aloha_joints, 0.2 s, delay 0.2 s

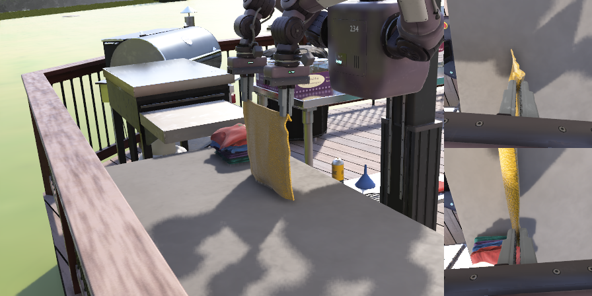R joints 136 31 -119 119 -69 29 84, 422 -114 1054, 7 0 -100, 100 0 7, 5. L joints 135 33 -117 119 -71 27 82, 423 121 1054, 7 0 -100, 100 0 7, 5. Torso joints 716. Base. Camera 1064 1260 1375, -35 -89 -30, -92 39 -7
[2.349, 0.581, -2.044, 2.072, -1.243, 0.479, 1.426, 0.05, 2.379, 0.545, -2.075, 2.069, -1.197, 0.499, 1.460, 0.05, 0.716, 0.000, 0.000, 0.000]

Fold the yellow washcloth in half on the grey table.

[2.305, 0.560, -2.074, 2.020, -1.221, 0.440, 1.393, 0.06, 2.314, 0.529, -2.080, 2.013, -1.199, 0.454, 1.421, 0.06, 0.717, 0.000, 0.000, 0.000]
